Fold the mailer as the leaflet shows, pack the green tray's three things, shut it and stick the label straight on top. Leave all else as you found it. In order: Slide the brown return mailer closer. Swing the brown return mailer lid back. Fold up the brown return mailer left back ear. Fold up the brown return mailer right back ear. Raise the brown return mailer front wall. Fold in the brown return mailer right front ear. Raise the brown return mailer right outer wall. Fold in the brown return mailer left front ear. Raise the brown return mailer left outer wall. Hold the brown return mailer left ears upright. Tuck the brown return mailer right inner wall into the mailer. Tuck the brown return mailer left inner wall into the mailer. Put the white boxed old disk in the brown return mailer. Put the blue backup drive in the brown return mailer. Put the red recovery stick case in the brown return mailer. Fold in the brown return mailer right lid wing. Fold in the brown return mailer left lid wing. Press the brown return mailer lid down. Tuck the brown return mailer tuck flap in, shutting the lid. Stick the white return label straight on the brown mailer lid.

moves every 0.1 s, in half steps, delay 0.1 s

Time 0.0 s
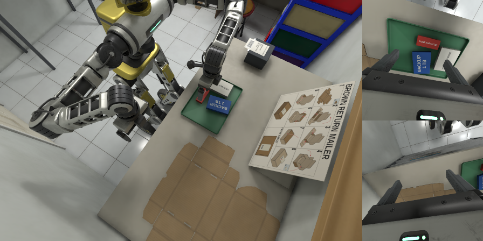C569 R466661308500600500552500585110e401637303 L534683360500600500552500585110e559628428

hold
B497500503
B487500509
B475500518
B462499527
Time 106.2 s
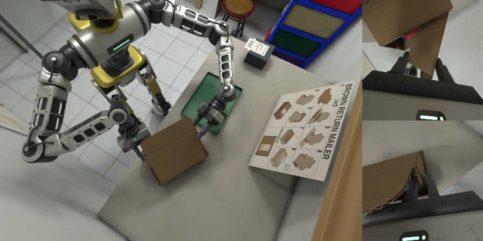C569 R473680282533577446414502449020e389652284 L517678305437532430540435435063e548656415

R477464520502494507500
R466452511505480520500
R457448496507468533540
R459448490509458540540
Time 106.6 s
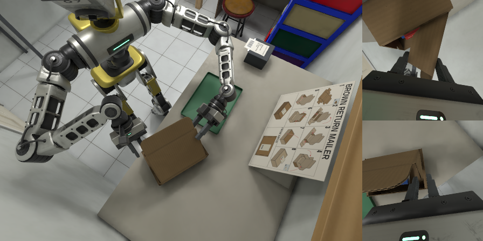C569 R467672285530582451419495441020e388648284 L517678305436532430540435435063e548656415

R469452491510452538540
R491456495511446534528e505462497
R513462500510442530500e520458497 Le501498498
R526466505511440526500e528456498
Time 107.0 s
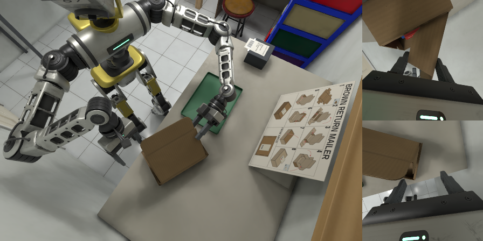C569 R463662283522592467449482416084e386640283 L517677305437532430540435435063e548656415

R529466507510440522500e534460499
R531464507511440520500e535452502
R533468508510440522500e544450505
R542470506510440522500e554444509
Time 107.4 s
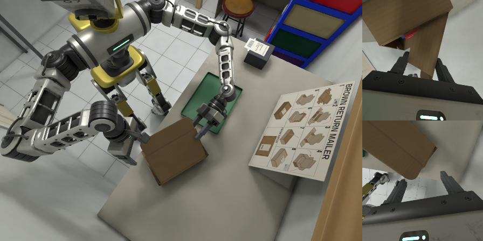C569 R469655284517597484493485401084e393631283 L517677305437532430540435435063e548656415

R558474507510442522500e575444516
R586480506509446519500e598442527
R600490507508454517500e619462535
R596500505507462512500e612482539
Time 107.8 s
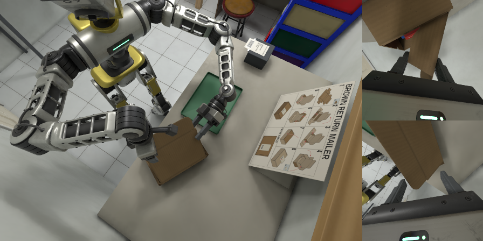C569 R484650286506600496535494406084e409619287 L517677305437532430540435435063e548656415

R573516507505472510500e586502534
R535534508
R505550512500496500500
R489552516
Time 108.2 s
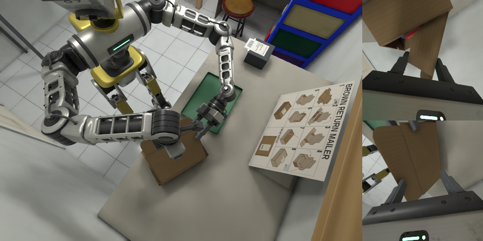C569 R496655288500600500550500413084e427618293 L517678305437532430540435435063e548656415

R488550519
R489556516
R494560507
R501558496496502499500
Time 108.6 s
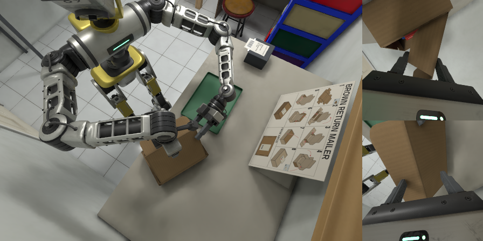C569 R494665291500600500550500414084e423623290 L517678305437532429539434436063e548656416

R507552490491500495465
R507542490480500490500
R502528492475500486500
R500512494483502489500
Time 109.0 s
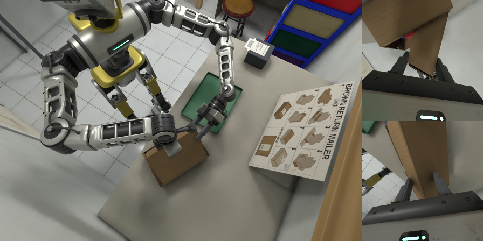C569 R495673290505600492550490414049e422627288 L517678304438532429540434436063e548656416

hold
R501504496
hold
hold
L497500503500502500513
